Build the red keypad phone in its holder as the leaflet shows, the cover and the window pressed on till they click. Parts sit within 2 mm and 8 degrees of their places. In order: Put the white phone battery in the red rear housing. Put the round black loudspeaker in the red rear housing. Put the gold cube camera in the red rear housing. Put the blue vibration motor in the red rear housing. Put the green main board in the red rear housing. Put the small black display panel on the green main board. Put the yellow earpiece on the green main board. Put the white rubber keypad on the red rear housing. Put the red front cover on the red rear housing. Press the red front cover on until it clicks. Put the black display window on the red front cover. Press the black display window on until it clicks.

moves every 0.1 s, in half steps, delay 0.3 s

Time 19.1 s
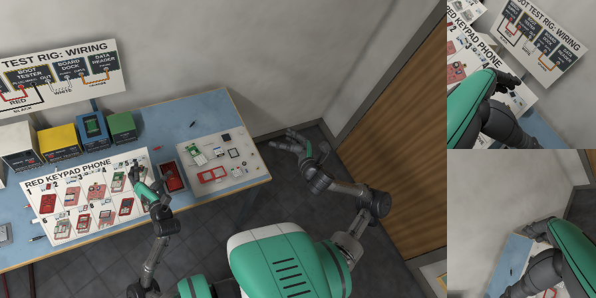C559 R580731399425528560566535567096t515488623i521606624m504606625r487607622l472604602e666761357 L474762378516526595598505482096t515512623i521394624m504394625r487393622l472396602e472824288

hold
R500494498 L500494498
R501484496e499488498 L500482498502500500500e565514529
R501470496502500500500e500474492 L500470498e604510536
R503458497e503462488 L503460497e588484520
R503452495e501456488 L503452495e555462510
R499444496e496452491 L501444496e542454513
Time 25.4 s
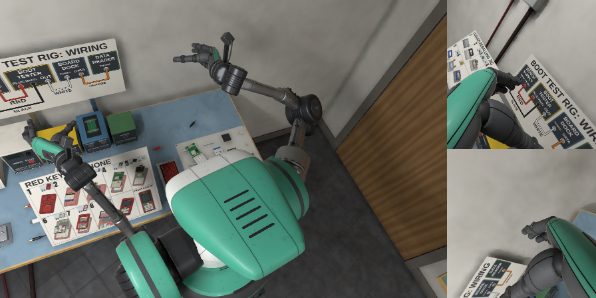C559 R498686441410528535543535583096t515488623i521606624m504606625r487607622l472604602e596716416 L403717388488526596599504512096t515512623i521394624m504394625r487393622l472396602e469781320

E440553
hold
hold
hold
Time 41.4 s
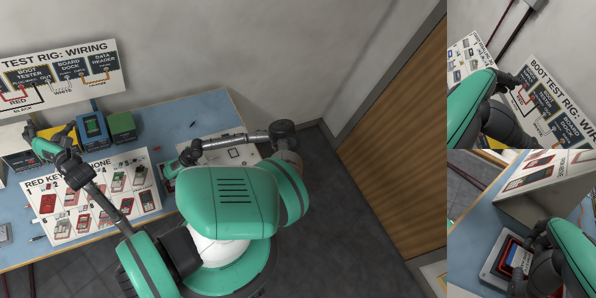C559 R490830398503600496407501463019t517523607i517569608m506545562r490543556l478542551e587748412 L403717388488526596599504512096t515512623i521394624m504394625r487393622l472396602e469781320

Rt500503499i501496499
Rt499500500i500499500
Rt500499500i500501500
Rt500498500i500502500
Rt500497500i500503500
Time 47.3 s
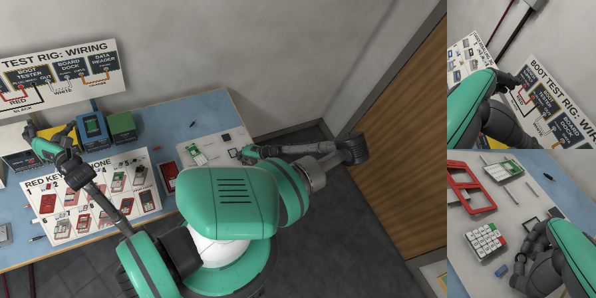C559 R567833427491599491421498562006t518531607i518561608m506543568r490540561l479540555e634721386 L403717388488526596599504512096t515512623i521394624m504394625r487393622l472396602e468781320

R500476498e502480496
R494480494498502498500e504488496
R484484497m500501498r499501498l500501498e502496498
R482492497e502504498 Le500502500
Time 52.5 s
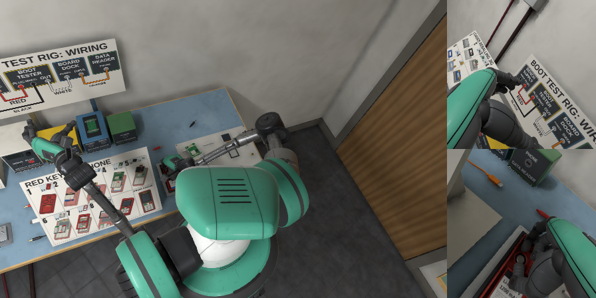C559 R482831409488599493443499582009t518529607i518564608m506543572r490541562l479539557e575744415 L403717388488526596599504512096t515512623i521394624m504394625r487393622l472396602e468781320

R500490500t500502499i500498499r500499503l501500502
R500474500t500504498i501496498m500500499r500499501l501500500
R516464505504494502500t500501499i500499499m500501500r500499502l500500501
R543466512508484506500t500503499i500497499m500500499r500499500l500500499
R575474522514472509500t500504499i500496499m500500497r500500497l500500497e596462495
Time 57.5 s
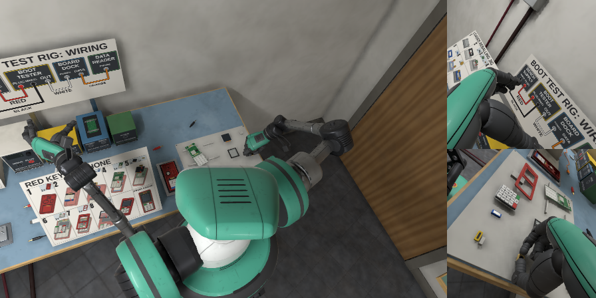C559 R576832439499600501405499469000t517535607i518557608m507543574r490540566l478539560e624724398 L403717388488526596599504512096t515512623i521394624m504394625r487393622l472396602e468781320

Rm500500497r500500497
Rm500500497r500500497l501500498
Rm500500497l501500498
Rm500500497r500500497l500500498
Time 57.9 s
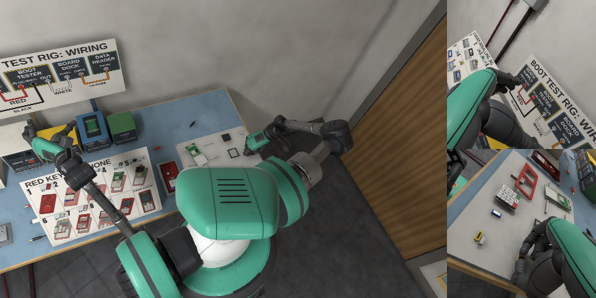C559 R576832439499600501405499469000t518535606i519557607m507543571r490540563l479539557e624724398 L403717388488526596599504512096t515512623i521394624m504394625r487393622l472396602e468781320

Rm500500497r500500497l500500498
R500494498
R498482498m500500497r500501497l500501498
R482474495
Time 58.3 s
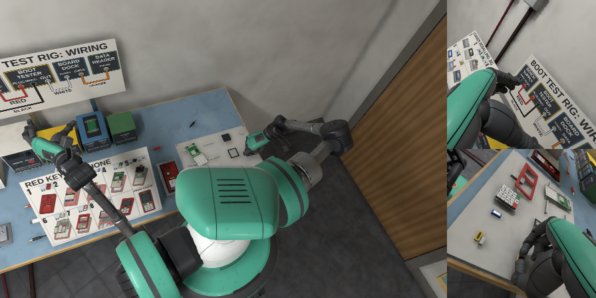C559 R576832439499600501405499469000t518535606i519557607m507543567r490540559l479539554e624724398 L403717388488526596599504512096t515512623i521394624m504394625r487393622l472396602e468781320

R458474492
R427480482m500501498r499501499l500501499
R399488475e481506517
R381494472
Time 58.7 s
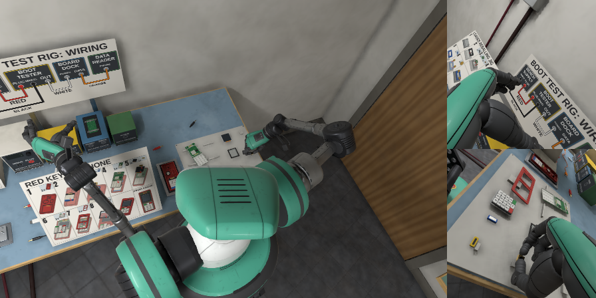C559 R570827437499600501405499469000t518535606i519557607m507543565r490541557l479540552e626723396 L404717388488526596599504512096t515512623i521394624m504394625r487393622l472396602e468781320

R379498470498498502500m500501499r500502499l500501499
R377496470
R379498470
R379498470
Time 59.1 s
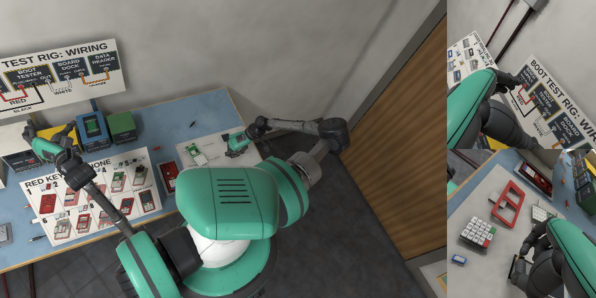C559 R548826432499600500405499469001t518535606i519556607m507544563r490541557l478541552e620725402 L403717388487526596599504512096t515512623i521394624m504394625r487393622l472396602e468781320

R379498470
R379498470
R379500472
R379500472
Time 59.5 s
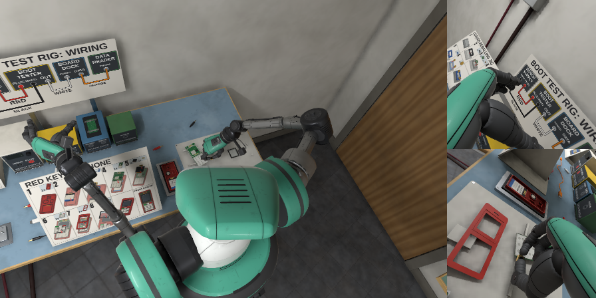C559 R521826426498600499405498468001t518535606i519556607m507545562r490543556l478542551e605727412 L404717388487526596599504512096t515512623i521394624m504394625r487393622l472396602e468781320

R379500472500498502500e397504525
R391504475e403506515
R413514480502500502500e420512506
R445518485e444514501
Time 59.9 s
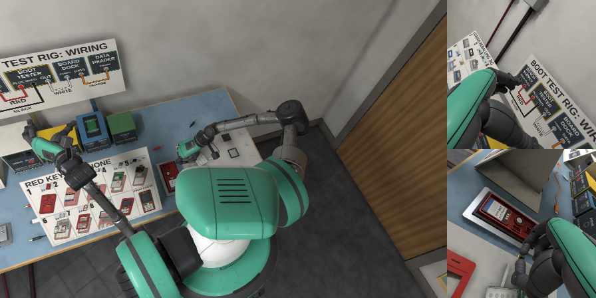C559 R495826419498600499405497468001t518535606i519556607m507545562r490543556l478542551e584728419 L403717388487526596599504512096t515512623i521394624m504394625r487393622l472396602e468781320

R478516495e476512499
R498510500e496508498
Re504504498
hold
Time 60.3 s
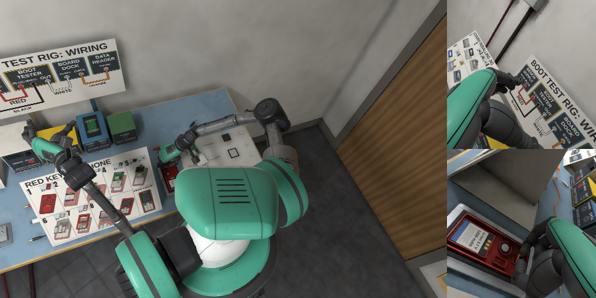C559 R482829416497600499405497468001t518535606i519556607m507545562r490543556l478542551e571731419 L403717388488526596599504512096t515512623i521394624m504394625r487393622l472396602e468781320

hold
hold
R500502502496492500500
R500506502490486498500
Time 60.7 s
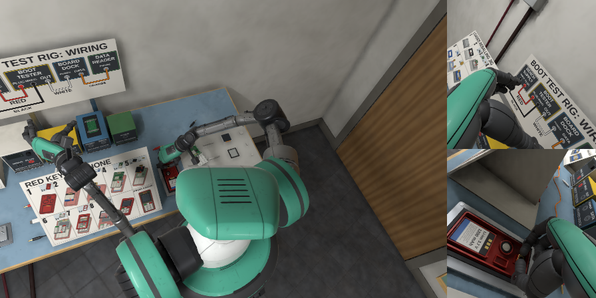C559 R482830416497600500405497468001t518535606i519556607m507545562r490543556l478542551e572731419 L403717388488526596599504512096t515512623i521394624m504394625r487393622l472396602e468781320

R502508502492490498500
R500506500
hold
hold
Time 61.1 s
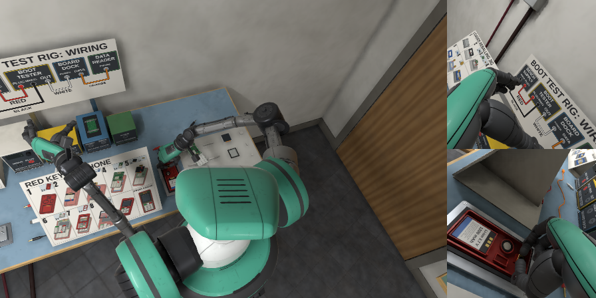C559 R482831416498600495408496462001t518535606i519556607m507545562r490543556l478542551e572736418 L403717388488526596599504512096t515512623i521394624m504394625r487393622l472396602e468781320

hold
R500500500500502500500
R500500498
R500500498500502500500
hold
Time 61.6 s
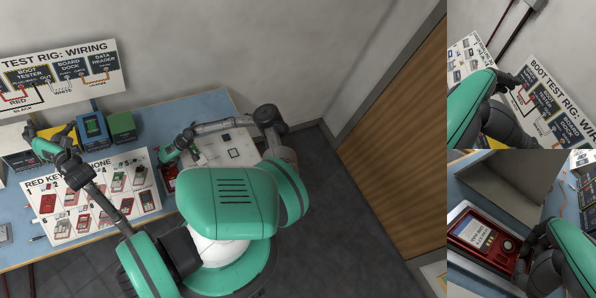C559 R482831416498600495407496462001t518535606i519556607m507545562r490543556l478542551e572736418 L403717388488526596599504512096t515512623i521394624m504394625r487393622l472396602e468781320

hold
R502500500t500503499i501497499
Rt501500500i500499500
Rt500499500i500501500
Rt500498500i500502500
R500500500t500497501i500503500
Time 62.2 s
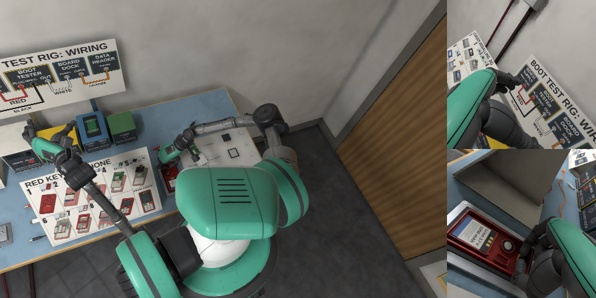C559 R482831416498600495407496463001t518535606i519556607m507545562r490543556l478542551e572736418 L403717388488526596599504512096t515512623i521394624m504394625r487393622l472396602e468781320

Rt500498500
Rt500498500
Rt500498500
hold
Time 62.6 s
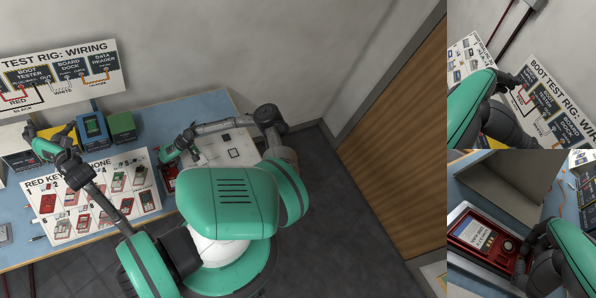C559 R482831416498600495407496463004t518533606i519559607m507545562r490543556l478542551e572736418 L403717388488526596599504512096t515512623i521394624m504394625r487393622l472396602e468781320

hold
R502482500t500493502i499506500m500499503r500499502l500499501
R506462500502498502500t499492502i498507500m500499506r500497503l501498505e514470507
R530456499510484510500t500496500i499505500r500498506l500499503e546470504
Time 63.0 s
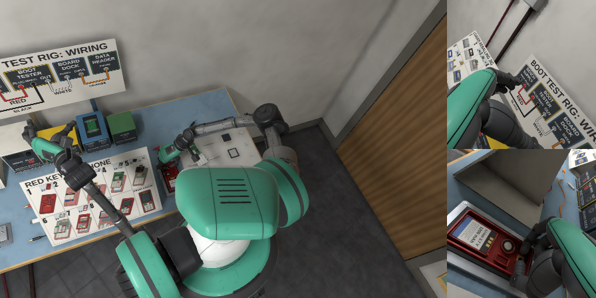C559 R482831416498600495407496463005t518532605i519559607m507545562r490543556l478542551e572736418 L403717388488526596599504512096t515512623i521394624m504394625r487393622l472396602e468781320

R562462495519468519500t500501499m500500506r500499504l501498506
R600470495531450520500m500500506r500500503
R624478496537438516500t500502500r500500502
R632488496538434506500r500500502l500500502e606480467
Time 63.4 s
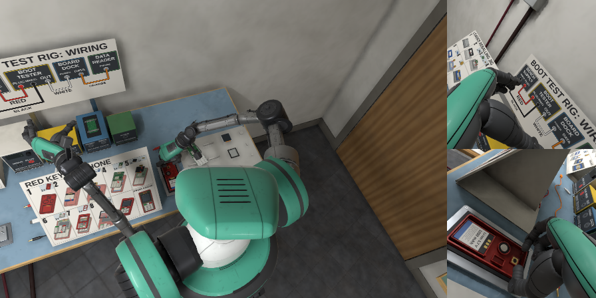C559 R488823416491600502413493452014t518526607i517565608m507544569r490540561l478540555e582731418 L403717389488526596599504512096t515512623i521394624m504394625r487393622l472396602e468781320

R632496498534434494500m499500502r500500502e584474468
R630498500527434481500r500500502e561474473
R630500500521434473500r500500502
R630500502514434467500r500500502
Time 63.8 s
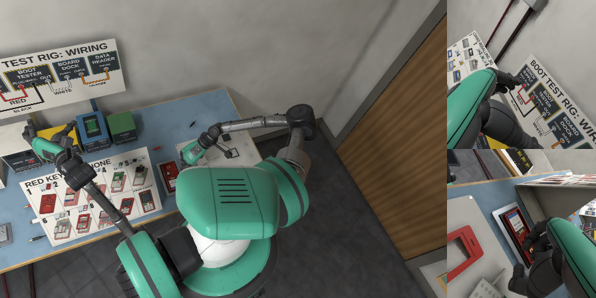C559 R512820416480596521439504421012t518528606i517565608m507544573r490540563l478539559e604727412 L404717388488526596599504512096t515512623i521394624m504394625r487393622l472396602e468781320

R632502502508434464500
R632508506494434464500
R626516508480436465500
R606528509469444475500
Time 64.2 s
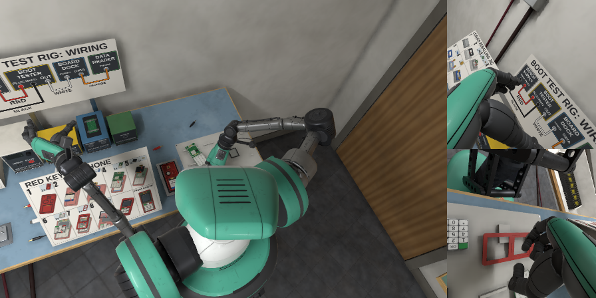C559 R540820417487595527485525404011t518528607i518565608m506544574r490540566l478539559e614724406 L403717388488526596599504512096t515512623i521394624m504394625r487393622l472396602e468781320

R580538508467458484500
R544532506476476491500
R516522503488490495500
hold
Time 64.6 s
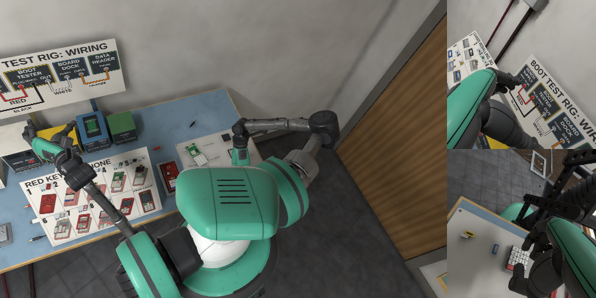C559 R566826418498600505534506406011t518528607i518565608m506544574r490540566l478539559e613725407 L403717388488526596599504512096t515512623i521394624m504394625r487393622l472396602e468781320

R500502498498500498500
hold
hold
R502508500
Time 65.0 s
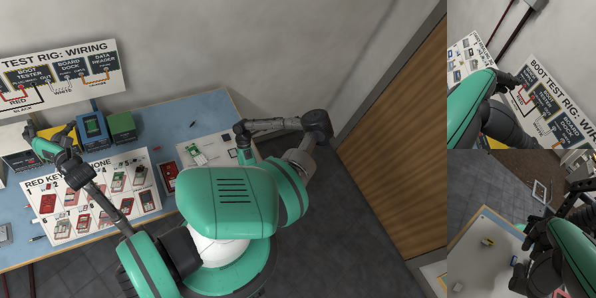C559 R568829417500600499538500407011t518528607i518565608m506544574r490540566l478539559e610727409 L403717388488526596599504512096t515512623i521394624m504394625r487393622l472396602e468781320

R502516500
R500520500
R500518500
R500512500
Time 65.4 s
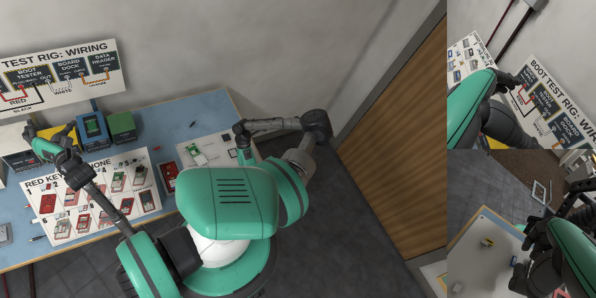C559 R568830418500600499538499407011t518528607i518565608m506544574r490540566l478539559e609728409 L403717388488526596599504512096t515512623i521394624m504394625r487393622l472396602e468781320

R500508500
hold
hold
hold
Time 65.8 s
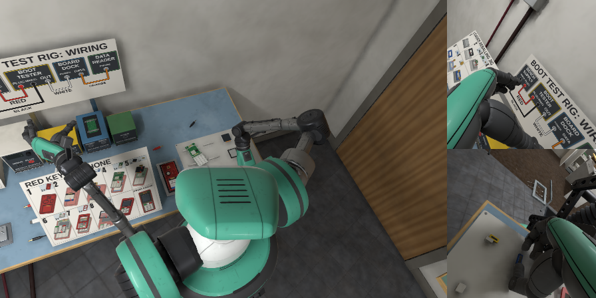C559 R568833418500600499538499407011t518528607i518565608m506544574r490540566l478539559e607729410 L403717388488526596599504512096t515512623i521394624m504394625r487393622l472396602e468781320

Rt500505500i500495500
hold
hold
Ri501495500
Rt500497500i500499500
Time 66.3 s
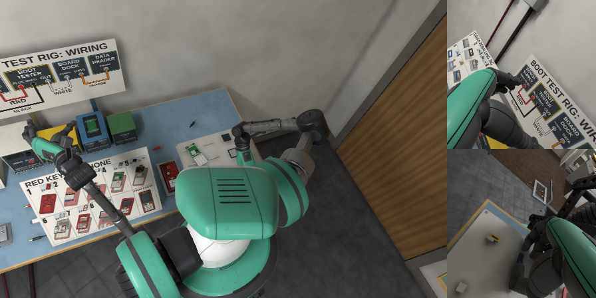C559 R568834418500600499538499407006t518532607i518562608m506544574r490540566l478539559e607729410 L403717388488526596599504512096t515512623i521394624m504394625r487393622l472396602e468781320

Rt500500498i501497498m500500499r500500499
Rt500503497i500496497m501500497r500500497l501500497
Rt500506497i501493497
Rm500500497r500500497
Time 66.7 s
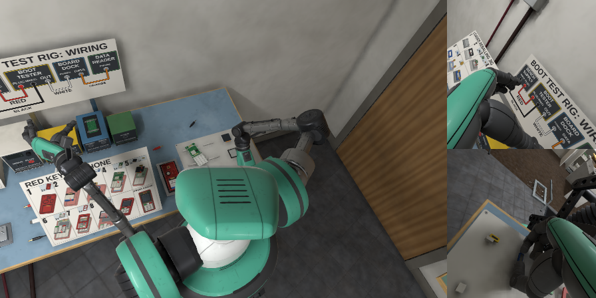C559 R568833418500600499538499407006t518531606i518560607m506544574r490540566l478539559e607729410 L403717388488526596599504512096t515512623i521394624m504394625r487393622l472396602e468781320

Rm500500497r500500497l501501498
Rm500500497l501501498
Rm500500497r500500497l500500498
Rm500500497r500500497l500500498
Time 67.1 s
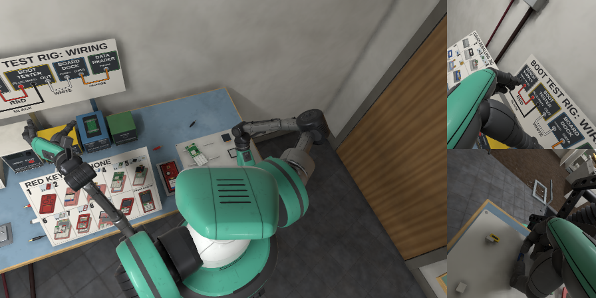C559 R568833418500600499538499407005t518532606i518561608m506544570r490540562l479539556e607729410 L403717388488526596599504512096t515512623i521394624m504394625r487393622l472396602e468781320

hold
Rm500500497r500501497l500501498
R500492500
R500478500m500500497l500501498
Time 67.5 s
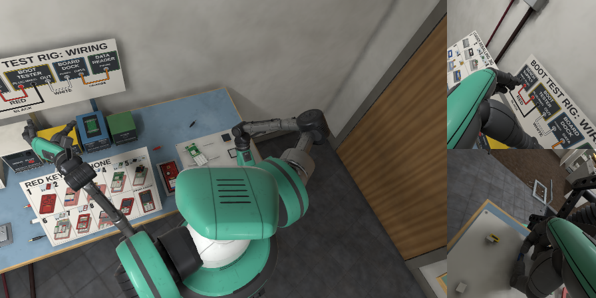C559 R568833418500600499538499407005t518532606i518561608m506544567r490540559l479540553e607729410 L403717388488526596599504512096t515512623i521394624m504394625r487393622l472396602e468781320

R484468497
R458468496m500501498r499501499l500501499
R426476494498502498500
R398484491
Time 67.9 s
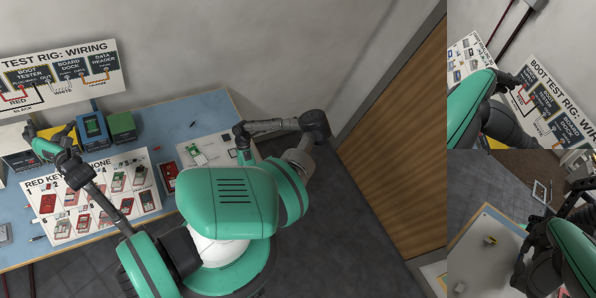C559 R567830417500600499538499407005t518532606i518561608m507544564r490541557l478541551e609728409 L404717388488526596599504512096t515512623i521394624m504394625r487393622l472396602e468781320

R382492490498502498500r500502499e414512534
R378496490498502500500e406514530
R378498490498502500500e401514523
R378500490498502500500
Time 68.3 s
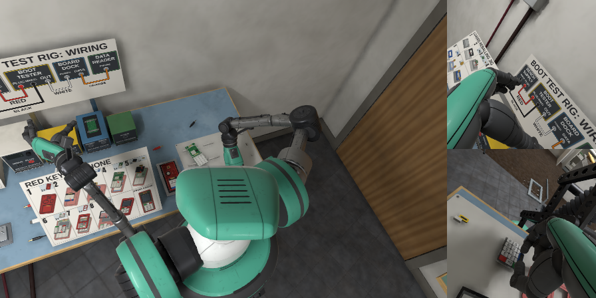C559 R547826416501600498537498407006t518532606i518561608m506545563r490542556l478542551e596729415 L403717388487526596599504512096t515512623i521394624m504394625r487393622l472396602e468781320

R378500490498502502500
R378500490498502502500
R378500490498502500500e395522487
R378500490498502500500e387520479
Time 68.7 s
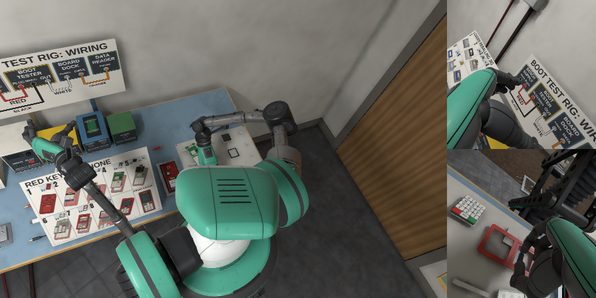C559 R521826413502600496535496406006t518532606i518561608m506545563r490543556l478542551e574734419 L403717388487526596599504512096t515512623i521394624m504394625r487393622l472396602e468781320

R390506493e397522469
R414516494500502502500e414528464
R444520495
R476516499
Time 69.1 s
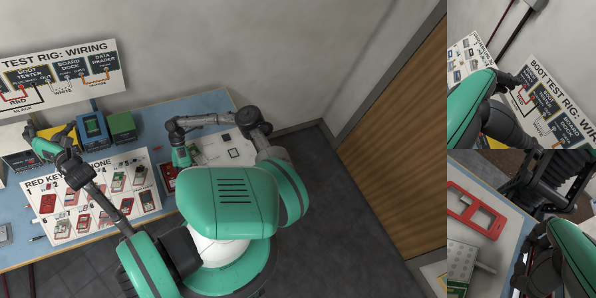C559 R493827411502600493534493406006t518532606i518561608m506545563r490543556l478542551e550739414 L403717388487526596599504512096t515512623i521394624m504394625r487393622l472396602e468781320

R496512502
hold
hold
hold
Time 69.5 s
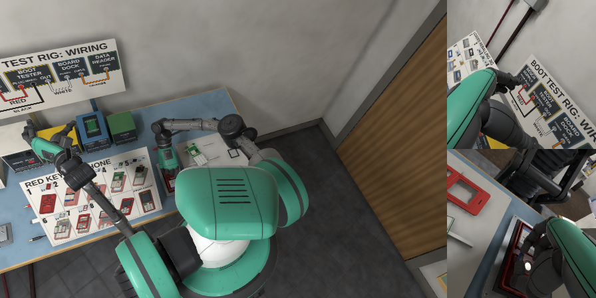C559 R488830410502600493533493406006t518532606i518561608m506545563r490543556l478542551e542743409 L403717388488526596599504512096t515512623i521394624m504394625r487393622l472396602e468781320

hold
R502502500
R502506500500502500500
R500508500
R500506500
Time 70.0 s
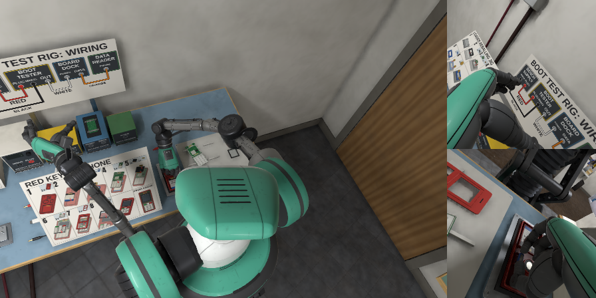C559 R488830410501600494533494406006t518532606i518561608m506545563r490543556l478542551e542743409 L403717388488526596599504512096t515512623i521394624m504394625r487393622l472396602e468781320

hold
hold
Rt500504498i501494497
Rt500501499i500498499
